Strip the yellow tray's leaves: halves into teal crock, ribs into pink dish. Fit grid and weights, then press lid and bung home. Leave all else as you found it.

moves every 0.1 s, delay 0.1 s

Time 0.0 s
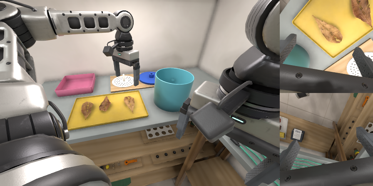C534 R528554280500600500429500570110e588508241 L482559365500600500429500570110e419505329 E544535

hold
B501500503
B503500511
B506500521
B509500532
L499500500 B512501542
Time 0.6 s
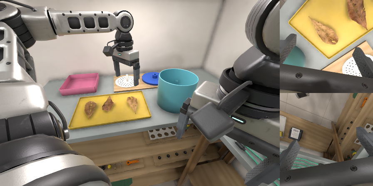C534 R528554280500600500429500570110e588508239 L482559365500600500429500570110e420505330 E544535

B515501551
R499500501 B517501559
B519501565
L499500500 B520501570
B521501575
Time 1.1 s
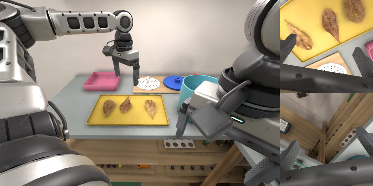C534 R528554281500600500429500570110e587508237 L482559365500600500429500570110e421505330 E544535

B522502578
B522502579
B522502578
B522501577
B521501574
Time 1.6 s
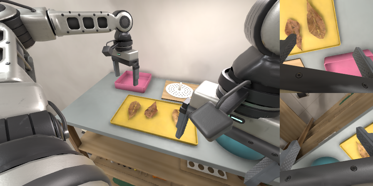C534 R528554281500600500429500570110e587508237 L481559365500600500429500570110e421505330 E544535

B519501569
B518501562
L500500500 B516501555
B513501547
B511501538
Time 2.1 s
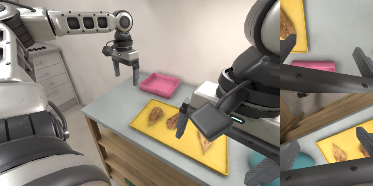C534 R528554281500600500429500570110e587508238 L481559365500600500429500570110e420505330 E544535

B508500527
L501500500 B505500517
R501500499 L502500499
hold
hold
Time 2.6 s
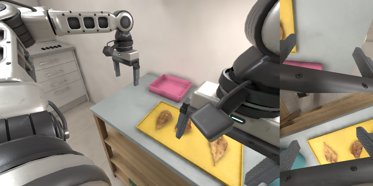C534 R528554280500600500429500570110e588508241 L482559365500600500429500570110e419505329 E544535

hold
hold
E498500
E483503
E455507
E420513
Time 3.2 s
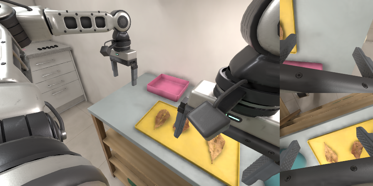C535 R526554282500600500427500568110e587508244 L477559364500600500426500568110e415505327 E542535

E390517
E371520
E365521
E375520
E399516
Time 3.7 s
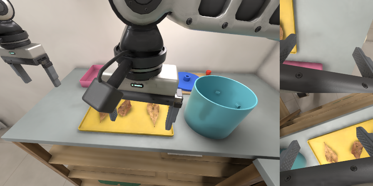C540 R491552292500600500401500513110e563506296 L403557331500600500401500513110e374503264 E507541

E434511
hold
hold
hold
hold
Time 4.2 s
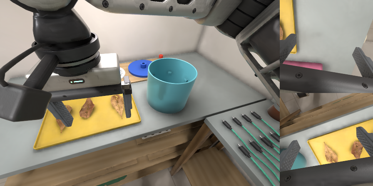C543 R474551289500600500401500483110e541505314 L378556300500600500401500483110e370502228 E490543

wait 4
L499500499500501500500
L498501496500503500500
L496503494500504499500e498504493
L495504493501506499500e498505491
L494505491501507498500e498507489
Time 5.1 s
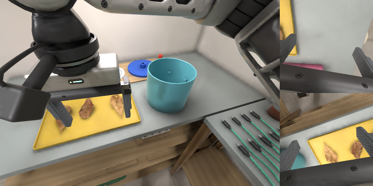C543 R474551289500600500401500483110e541505314 L377557298501600500401501488110e370504227 E490543

L495506489500509498500e497510489
L496508488500512498500e497511488
L497510488501514497500e497513487
L499512488501515496500e496518488
L502514489501518496500e496519490
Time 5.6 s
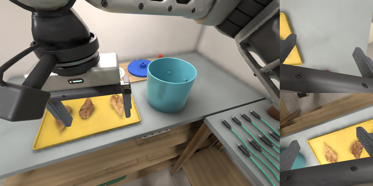C543 R474551289500600500401500483110e541505314 L375561292506600501401506509110e368509220 E490543

L506516491502521496500e497519491
L510517494503523495500
L513518497503525494500
L517518499504527494500e497524502
L521517502505530495500e496526504
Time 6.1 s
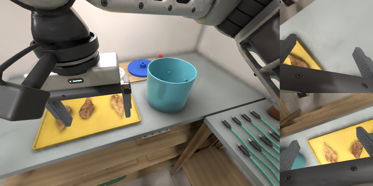C543 R474551289500600500401500483110e541505314 L380570289516599501415513550110e366521216 E490543

L525514505506532496500e498527509
Re500500500 L528513508506534496500e499525514
L531511510507535496500e499521518
L534508512508539497500e500520522
L534506512508539499500e501517525
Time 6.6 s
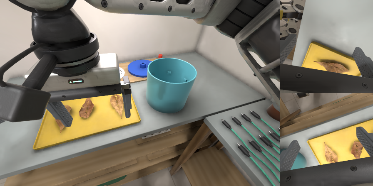C543 R474551289500600500401500483110e541505314 L395577292525597500463510592110e365534222 E490543

L532503512508538500500e502513527
L531501511508537501500e502506526
L530499510508536502500e503504526
L528497509507536503500e503500526
L525496508507534504500e504495526
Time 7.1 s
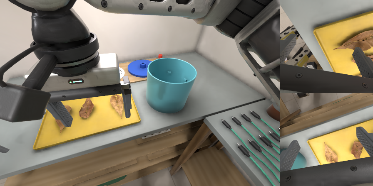C543 R474551289500600500401500483110e541505314 L412578298522598497532496595110e366541236 E490543

L522495507506532505500e504494524
L520495505505530505500e505493523
L517496504504527506500e505491521
L513496504504524506500e505491518
L510496503503521505500e504491514
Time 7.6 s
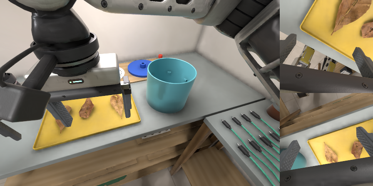C543 R474551289500600500401500483110e541505314 L423576301510600497579494561110e369537250 E490543

L508496502502518505500e505491514
L506496502502515505500e504492511
L505497501502511504500e504493509
L503498501501507502500e502495505
L502499500500504501500
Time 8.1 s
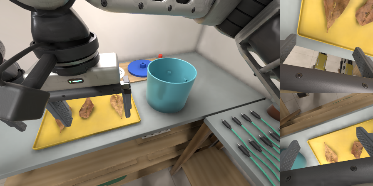C543 R474550289500600500401500483110e541504314 L426573302500600500594500535110e371532256 E490543

hold
hold
hold
L499507500500500500460
L499515500500501500460
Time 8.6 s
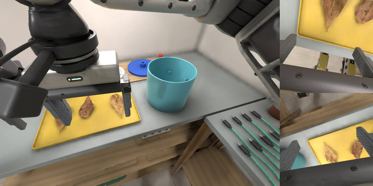C543 R474550289500600500401500483110e541505314 L427573302500600500594500533109e372531257 E490543

L500525500500501500460
L500532501500500500460
L500532500500500500460
L500526500500500499481
L500519500
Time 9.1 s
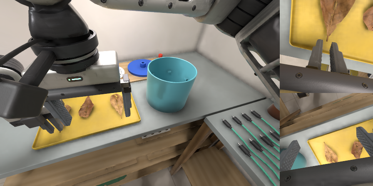C543 R474550289500600500401500483110e541505314 L427588302500600500595500532011e372536256 E490543

L500513500501500500500
L500508500
L500504500
L500502500
hold
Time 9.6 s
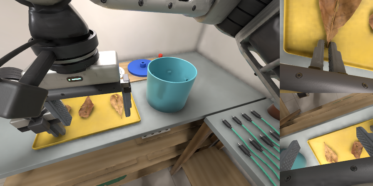C543 R474550289500600500401500483110e541505314 L427593302500600500595500532011e372539255 E490543

hold
L500500500500500500490
hold
hold
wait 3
R503499508502499500460 L500492500
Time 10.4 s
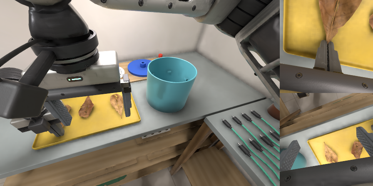C543 R474550289500600500401500483110e541505314 L427593302500600500595500532001e372539255 E490543

R506497518504499501460 L501483500
R511494532507498502460 L505473501500500498500e500489502
R514491546510497503464 L511467503501500495500e501487504
R517490554512496503500 L527470506504500489500e501492505
R519490557513496503500 L543476509507499482500e503498507
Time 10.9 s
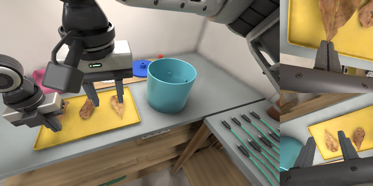C543 R478549302497599510402499480033e549505314 L429584303504600501595496532001e372536256 E490543

R518489556513496503500 L553477511509499478500
R516490551512496502500 L558477512509499475500
R511493538509497502500 L560478512509499474500
R507495523506498501500 L560477513510499474500
R503498510 L560476513510499474500
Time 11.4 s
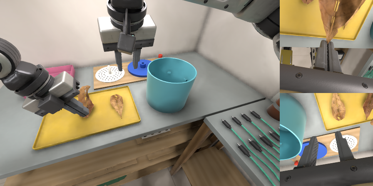C543 R487543329491595530404500473034e562506314 L457570308543589516584454530001e374537261 E490543

R501499503 L559475512510499474500e513515516
L556476511510499475500e514515516
L550478510509499477500
L536485507506499483500
L522491505504499490500
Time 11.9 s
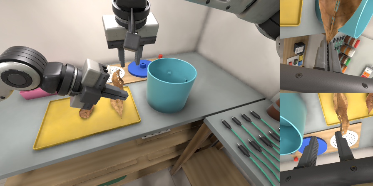C543 R488543332491594533404500472034e564506313 L488557314577557530553418520001e382545270 E490543

L510496503502500495500
L503499501
hold
hold
R499503501498500499500
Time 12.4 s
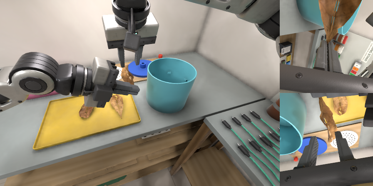C543 R488543332491594533404500472034e564506313 L494555315582548531545412518001e384548272 E490543

R498505503495500497500
R497509505491499495500
R496512506489499494497
R497515506491499495500
R498516504495499497497
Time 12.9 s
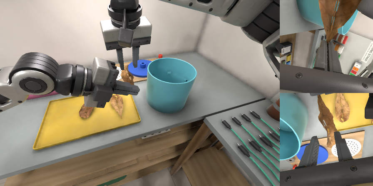C543 R487547334498598519404504471031e559508315 L494555315582548532545412518001e384548272 E490543

R499516503e498503501
R500512502500500500497e501504501
R500506501e501503501
hold
hold
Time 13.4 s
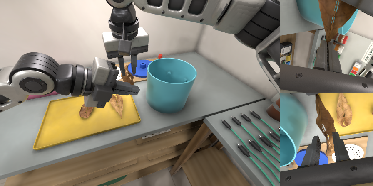C543 R486553335499599516405504470025e557511316 L494555315582548531545412518001e384549272 E490543

R500500500500500500497
R500500500500500500496
R500500500500500500497
hold
R500500500500500500497
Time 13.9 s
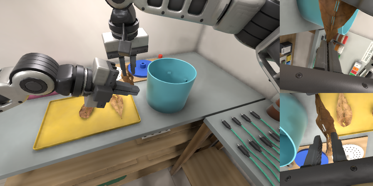C543 R486553335499599517405504470019e557511316 L494555315582548531545412518001e384549272 E490543

hold
R500500500500500500497
hold
R500500500500500500497
hold
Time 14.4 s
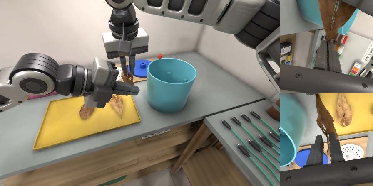C543 R486553335499599517405504470012e557511316 L494555315582548532545412518001e384549272 E490543

hold
R498500500
R496499499
R494498498
R493498497
R494499498
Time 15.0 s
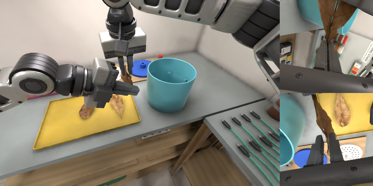C543 R485553335499599517405504470012e556511316 L494555315582548532545412518001e384549272 E490543

R495499499
hold
hold
hold
R500491500
R502483500
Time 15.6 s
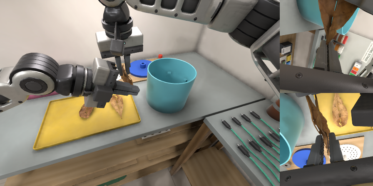C543 R483553334499599517405504470012e554511316 L494555315582548531545412518001e384549272 E490543

R514480504
R529482510500501501500
R544491516500501502500 L500499502497499498500
R554499519e549506491 L499497504492497496500
R558504520500501501500e549509488 L497495508485495492500
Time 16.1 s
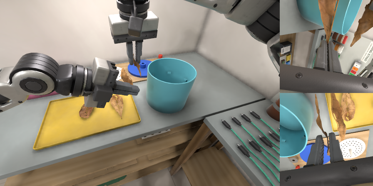C543 R494544338498599517404503471012e564509314 L494555315582548531544412519001e384549272 E490543

R558505520500501502500e547511485 L495492511478493489500
R555509519 L493489515470490485500
R549515517500500501500 L492486518464488481500
R531528511 L491485520461487479500
R513541505 L490485521460487479500e502504500
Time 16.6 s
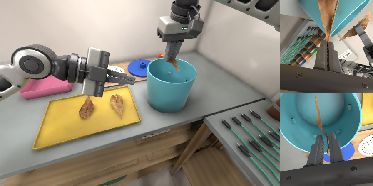C543 R525548348495598517404500472012e588515306 L491550322588540523517425564001e385550272 E490543

R503548501 L490486522459486479500e502502501
R501546500500501500500 L491488523459486479500e502502501
R500536500 L492493522458487481500
R500523500500500500520 L492498523457487483500
R499511500 L493505523456487485500
